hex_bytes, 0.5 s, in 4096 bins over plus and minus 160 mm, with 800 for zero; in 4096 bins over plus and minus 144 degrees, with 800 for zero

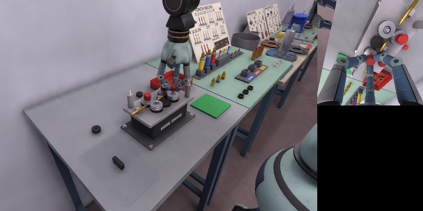R 58 322 555, 0 100 0, -72 0 69, 18, tips 0 -16 145, 15 9 146, -15 8 145. Base. Camera 467, 2 59 81, 100 -3 0

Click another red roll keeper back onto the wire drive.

8047FB877800800800FA0800800800800800800800800800800800800
